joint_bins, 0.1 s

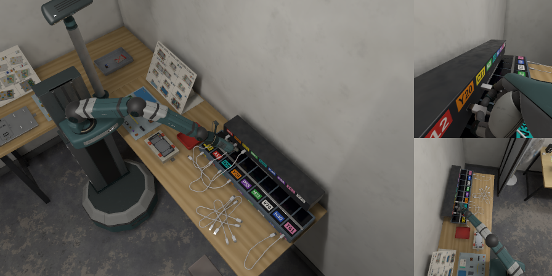R joints -44 71 56 0 57, 621 601 118, -4 67 -75, 100 5 -1, 5, tips 18 32 107, 18 59 109, 6 45 63. Torso joints 711. Base. Camera 1367 -139 1703, -46 34 -82, 63 78 -3

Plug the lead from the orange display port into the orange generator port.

128 129 127 128 128 0 128 129 128 128 128 127 128 128 128 128 128 128 128
